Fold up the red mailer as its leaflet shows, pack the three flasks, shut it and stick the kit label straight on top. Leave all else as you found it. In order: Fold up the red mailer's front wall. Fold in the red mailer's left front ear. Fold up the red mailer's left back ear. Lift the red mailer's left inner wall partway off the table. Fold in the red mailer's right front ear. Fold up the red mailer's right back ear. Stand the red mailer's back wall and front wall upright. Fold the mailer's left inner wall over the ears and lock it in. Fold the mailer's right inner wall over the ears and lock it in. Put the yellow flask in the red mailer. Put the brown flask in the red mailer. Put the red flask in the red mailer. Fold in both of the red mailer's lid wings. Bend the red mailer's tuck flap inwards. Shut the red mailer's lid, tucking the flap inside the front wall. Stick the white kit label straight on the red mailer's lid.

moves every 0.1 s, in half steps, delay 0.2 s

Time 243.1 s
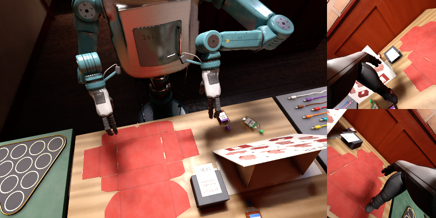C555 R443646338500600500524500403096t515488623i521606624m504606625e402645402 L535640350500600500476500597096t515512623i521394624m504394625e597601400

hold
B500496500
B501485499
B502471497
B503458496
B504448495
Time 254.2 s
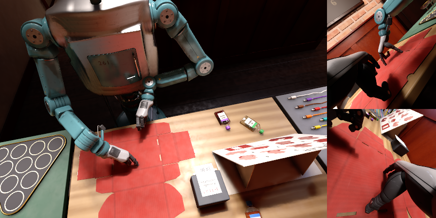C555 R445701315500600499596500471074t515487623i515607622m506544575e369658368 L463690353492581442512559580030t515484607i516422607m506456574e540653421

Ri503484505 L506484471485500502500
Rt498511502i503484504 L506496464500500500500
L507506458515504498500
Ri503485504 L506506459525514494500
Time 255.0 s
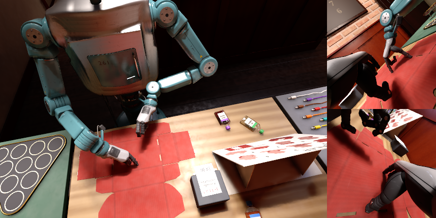C555 R445701315501600499596499471072t515487622i515604624m506544575e369659368 L465688339487584448522554581030t516484607i516422607m506456574e545647410

L502522457527522491500
L501524467524520490500
L501520478519516493500
Rt496506500
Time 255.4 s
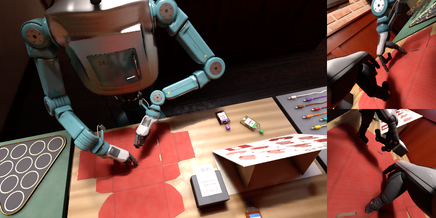C555 R445701315501600499596499471072t515487622i516604624m506544575e369659368 L466693330486594469541534585030t516484607i516422607m506456574e547638395

hold
hold
L497496507498508501500
Rt495507501 L492488521497520502500
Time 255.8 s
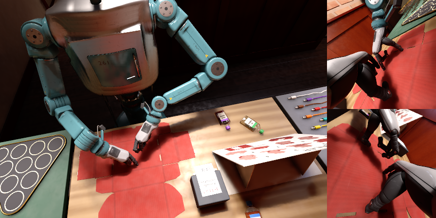C555 R445701315501600499596499471073t515486622i516604624m506544575e369659368 L466694329486595474544530585030t516484607i516422607m506456574e547636393

L489482532495528503500
Ri502486503 L488482538492532507500
Rt496507501 L490488541489532509500
L489492544488530512500
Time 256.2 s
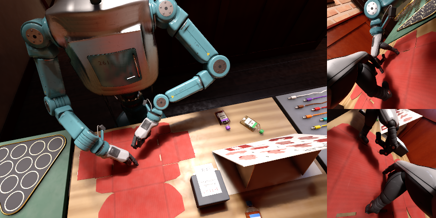C555 R445701315501600499596499471073t515486621i516604624m506544575e369659368 L464691334480594473556533576030t516484607i516422607m506456574e551633395

L488498545488530514500
L489502544488530514500
L505504546489528513500
L527502544490528515500
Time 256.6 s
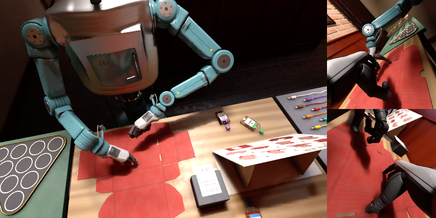C555 R445701315501600499596499471073t515486621i515604624m506544575e369659368 L460689344466589470568545558030t516484607i516422607m506456574e555633403

L551504542492528514500
L570508535495526510500
L582512527497522507500
L591514522500520504500
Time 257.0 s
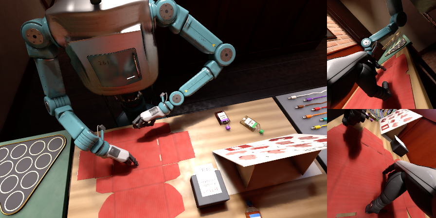C555 R445701315501600499596499471073t515486621i515604624m506544575e369659368 L467689354452583473573555540030t516484607i516422607m506456574e560630415

L575510515499514503500
L537506508501508502500
hold
Rt497507501
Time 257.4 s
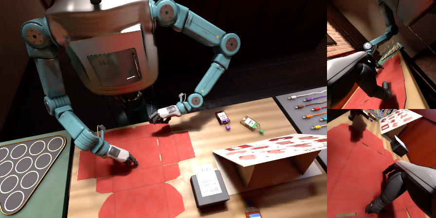C555 R445701315501600499596499471073t515486621i515604624m506544575e369659368 L484691358447582478576558530030t516484607i516422607m506456574e563625419

hold
hold
hold
L498502497
hold
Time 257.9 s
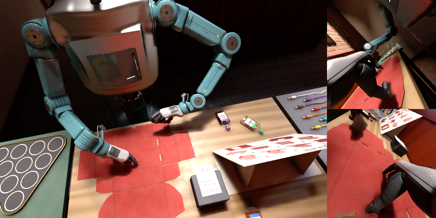C555 R445701315501600499596499471073t515486621i515604624m506544575e369659368 L484691359446582479576558530030t516484607i516422607m506456574e563625419

hold
hold
hold
hold
hold
hold
hold
hold
hold
hold
hold
hold
Rt497507501
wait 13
Rt498507501
hold
hold
hold
hold
L478498537502496499500
L455494572502492496500
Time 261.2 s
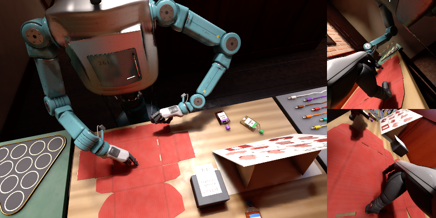C555 R445701315501600499596499471073t515486621i515604624m506544575e369658368 L483692359446582479576558530030t516484607i516422607m506456574e563626419

L445492583504486495500
L445494571507482496500
L450498542512472493500
L456500513514460489500
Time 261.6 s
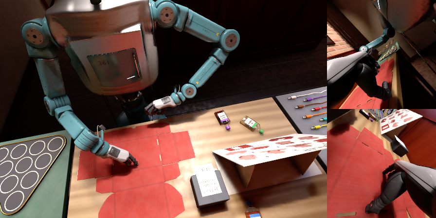C555 R445701315501600499596499471073t515486621i515604624m506544575e369658368 L473690374451584477574554539030t516484607i516422607m506456574e563626429

L465504493517454485500
L475506482517452485500e457554533
L483506468517452485500e451558516
L487506459517452485500e442564505
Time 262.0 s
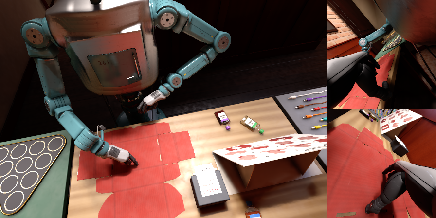C555 R445701315501600499596499471073t515486621i515604624m506544575e369658368 L466691374467591474562542566030t516484607i516422607m506456574e556636438

L489508455517452485500
L490510452517452485500
L490510452517454485500
L490514457517456485500
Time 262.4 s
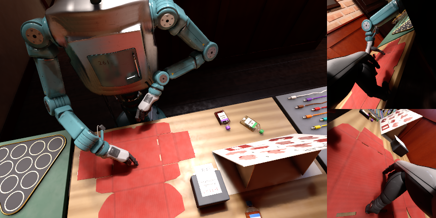C555 R445701315501600499596499471073t515486621i515604624m506544575e369658368 L463693364487597478534525591030t516484607i516422607m506456574e542650438

L493540469513468490500
L496562481508482493500e459520494
L500548493503492498500e485508498
L501518497
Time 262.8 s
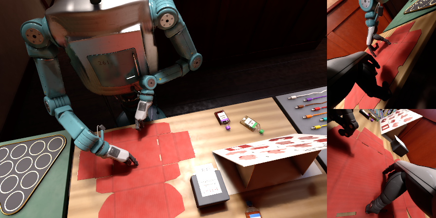C555 R445701315501600499596499471073t515486621i515604624m506544575e369658368 L462700359497599484517516597030t516484607i516422607m506456574e526659435

hold
hold
hold
L501502497
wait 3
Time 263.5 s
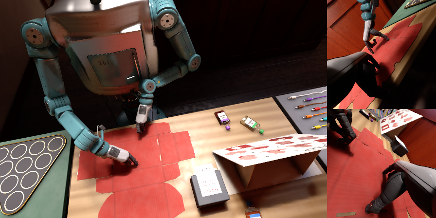C555 R445701315501600499596499471073t515487621i515604624m506544575e369658368 L463703359497599484516516597030t516484607i516422607m506456574e526660435

hold
L501510497
L501518495
L503514489
L504506484
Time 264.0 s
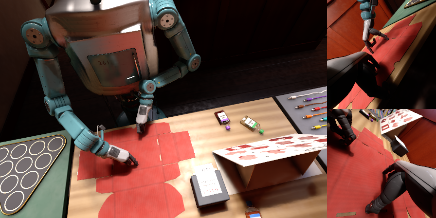C555 R445701315501600499596499471073t515487621i515604624m506544575e369658368 L463704359497599484516516597030t516484607i516422607m506456574e526660435

L503506482
L503504486497500499500
L504496488482500501500
L505484490468498505500t499499500
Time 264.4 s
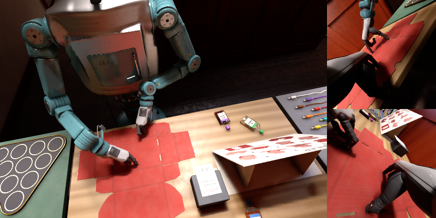C555 R445701315501600499596499471073t515487621i515604624m506544575e369658368 L463704357497599483516517597032t517486607i516422607m506456574e526660434

L504472488464500506500
Rt498506501 L503462486464500506500t498497499
L504458484462500507500t498496498e504490530
L505456481462500507500t498495498
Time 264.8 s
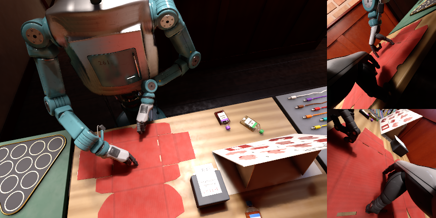C555 R445701315501600499596499471071t514487622i515603624m506544575e369658368 L463697355494591459514541590032t516486608i516422607m506456574e527658442

L505464485464500506500t500499499
L505468485466500506500
L505474481471500506500t501501500
Rt499505501 L506480475479500504500
